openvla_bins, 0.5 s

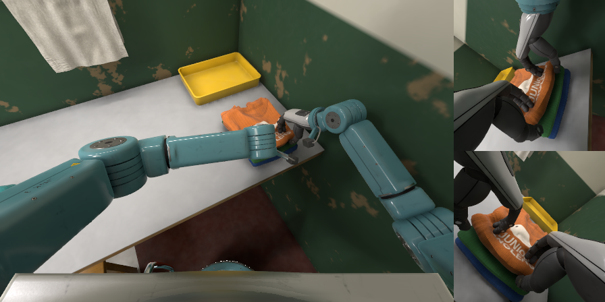R 202 -53 671, -2 52 86, -49 -75 44, 38, tips 15 21 124, 21 74 126, 4 74 126. L 98 -6 640, -2 51 86, -17 84 -51, 39, tips 15 -21 124, 21 -74 126, 4 -76 126. Base. Head 0 56. Camera 594, 0 -56 -83

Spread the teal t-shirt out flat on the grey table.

131 130 122 127 129 128 97 128 128 128 128 128 128 128 128 128 129 130 122 127 128 127 97 128 128 128 128 129 128 128 130 127 128 128 128 128 128
